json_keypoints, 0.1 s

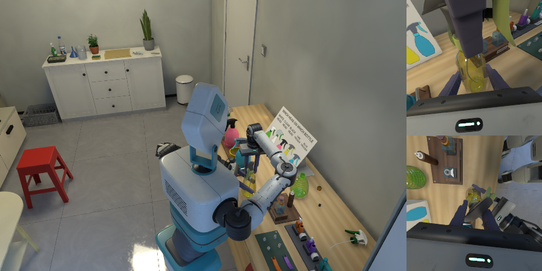R 443 104 185, -1 0 -100, -89 46 0, 40. L 454 90 70, 55 -63 -56, -76 -65 0, 69. Base. Camera -427 -734 1239, 46 68 -57, 82 -57 -2
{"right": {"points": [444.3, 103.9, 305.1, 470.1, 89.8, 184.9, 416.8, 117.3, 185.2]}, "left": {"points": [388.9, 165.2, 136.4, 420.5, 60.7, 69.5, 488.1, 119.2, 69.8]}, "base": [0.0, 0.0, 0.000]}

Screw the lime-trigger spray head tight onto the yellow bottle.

{"right": {"points": [445.1, 104.5, 305.1, 467.3, 92.2, 185.0, 421.1, 116.1, 185.2]}, "left": {"points": [389.2, 165.2, 135.8, 422.6, 62.4, 68.7, 486.4, 117.6, 68.9]}}
